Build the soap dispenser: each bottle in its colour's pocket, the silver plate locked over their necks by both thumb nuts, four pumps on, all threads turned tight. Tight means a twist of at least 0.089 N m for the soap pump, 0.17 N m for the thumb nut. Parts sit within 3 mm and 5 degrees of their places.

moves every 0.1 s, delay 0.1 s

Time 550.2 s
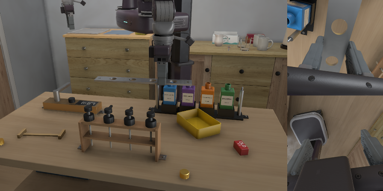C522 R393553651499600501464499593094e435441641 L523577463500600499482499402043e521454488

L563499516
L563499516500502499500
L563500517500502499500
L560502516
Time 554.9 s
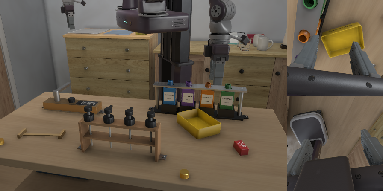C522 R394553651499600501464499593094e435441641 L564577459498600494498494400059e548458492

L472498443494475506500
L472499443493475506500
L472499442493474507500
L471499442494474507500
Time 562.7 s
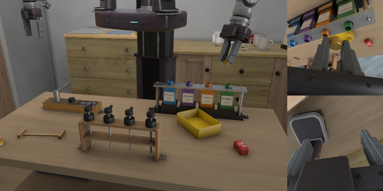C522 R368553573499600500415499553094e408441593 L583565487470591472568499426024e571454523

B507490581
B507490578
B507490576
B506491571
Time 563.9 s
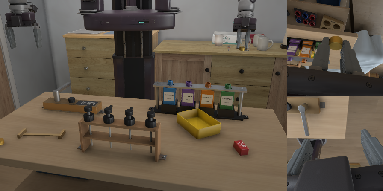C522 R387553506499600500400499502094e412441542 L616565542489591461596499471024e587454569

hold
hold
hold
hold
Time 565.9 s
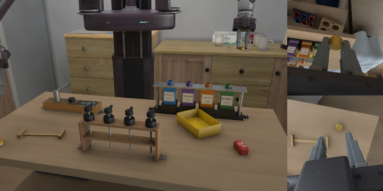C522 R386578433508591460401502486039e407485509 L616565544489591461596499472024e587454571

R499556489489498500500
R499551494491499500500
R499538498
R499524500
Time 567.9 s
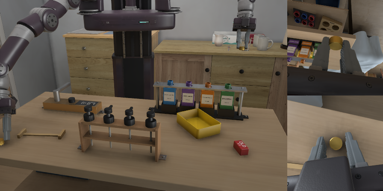C522 R386612428509585448402500483039e407527512 L616565544489591461596499472024e587454571

hold
hold
R500499501500500500480
hold
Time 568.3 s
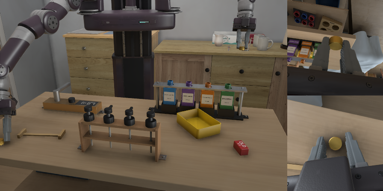C522 R386613428509585448401500483039e407529512 L616565544489591461596499472024e587454571

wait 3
R500499501500500500494
hold
hold
R500492500 L497499494
R500483500500499500500 L495499485
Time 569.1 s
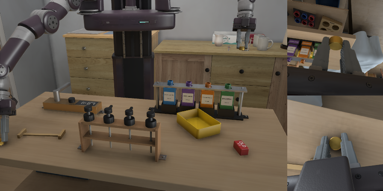C522 R386613428509585448401500483024e407529512 L616565544489591461596499472024e587454571

R502468501500497500500 L490499471
R506457504500493500500 L486499459
R516447508500486499500 L483499449
R527445513501479499500 L482499443499499500500
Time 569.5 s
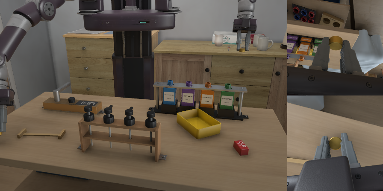C522 R387601428511584448402499478024e406514510 L613565532489592461596500472024e585453564

R540451518501474499500 L482498442
R549460523501472499500 L481499441
R556472526500471499500 L481500440
R559481527500471499500 L482502441499499500500
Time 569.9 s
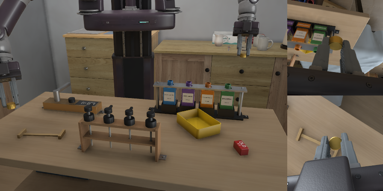C522 R402581435527585455415499447024e409491512 L605566507490592461596500473024e580454549

R561489528501472499500 L482506442
R562494530501472499500 L481511443
R561498530501471499500 L484519449
R561499530500471499500 L487526458
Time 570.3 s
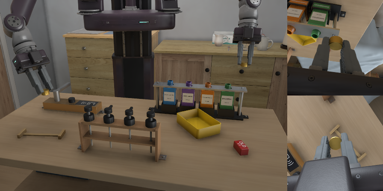C522 R427576446543585469442499418024e418481513 L597569482490592461597500474024e576460534

R561499531500471499500 L492526475
R560498531500472499500 L497519491
R559498531500472500500 L500509500
R560498531501472500500 L500502501
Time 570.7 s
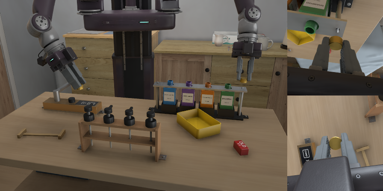C522 R453576458551585489480499402024e430478513 L593579470490591461597500474024e575470525

R559499531501472499500
R558500530500471499500
R557500530500472499500e537502496 L499499501e500501500
R557499530500472500500
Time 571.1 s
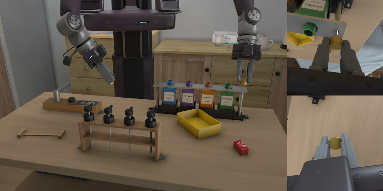C522 R478576471551585510521500402024e444478513 L594580470490591460597499474024e575471525

R557499530500472499500
R555500529500474499500
R553502528501480499500
R548503525500486500500
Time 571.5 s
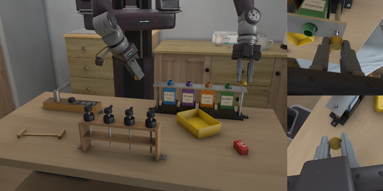C522 R502577483543586529557500418024e461480513 L594580470490591460597499474024e575471525

R535505518500493500500
R520506510500498499500
R508504505
R501501502
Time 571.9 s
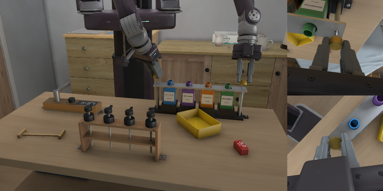C522 R517579490538585535567500426024e472482515 L594580470490591460597500474024e575471525

hold
hold
hold
hold
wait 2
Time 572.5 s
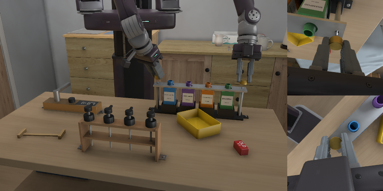C522 R518579490539585535567500426024e472483515 L594580470490591460597500474024e575471525

hold
R499502501500499500500 L498502502
R499505502 L498505503
R499506502 L499505502499499499500
R499504501499500500500 L499503502
R499503501 L499502502
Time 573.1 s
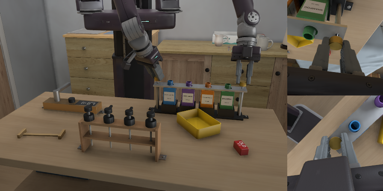C522 R518581490539585535567500426024e472484514 L593582470490591460597499474024e575473525

R499503501 L499503501
R499503501 L499503501
R499502501 L499503501
Re502498494
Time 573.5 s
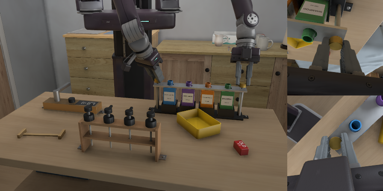C522 R518583491538585535567500426024e473486514 L593583470491591459597498475024e575474525

R499500501
hold
L499503501501500500500
hold
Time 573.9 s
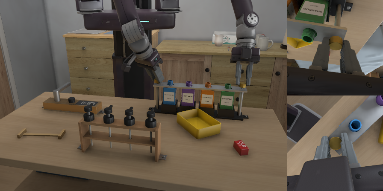C522 R518583490539585535567500426024e473485513 L593583470491591459597499475024e575474525

hold
L499500501
L499498501
L499497501
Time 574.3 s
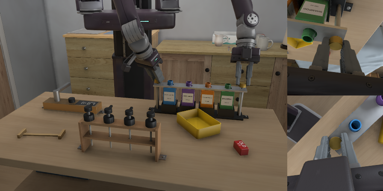C522 R518583490539585535567500426024e473485513 L593583470491591460597499475024e575474525

hold
hold
hold
L499500501
L499501501
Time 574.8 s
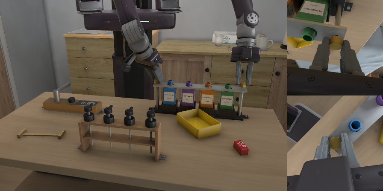C522 R518583490539585535567500426024e473485514 L594583470491591460597499475024e575473525

L499502501
L499502501
L499503501
hold
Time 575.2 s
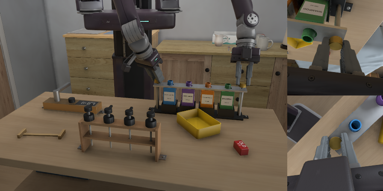C522 R518583490539585535567500426024e473485513 L594583470491591460597499475024e575474525

hold
L499500501
L499498501
L499497501
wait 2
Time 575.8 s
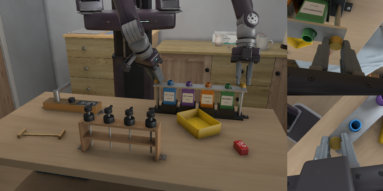C522 R518583490539585535567500426024e473485514 L594583470491591460597499475024e575473525

hold
L499500501
L499501501
L499502501
L499502501
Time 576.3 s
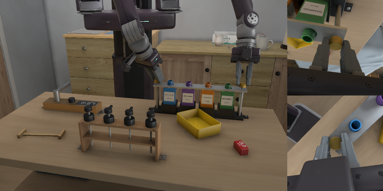C522 R518583490539585535567500426024e473485514 L594583470491591460597499475024e575473525

L499503501
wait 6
L500502501
hold
L499502500
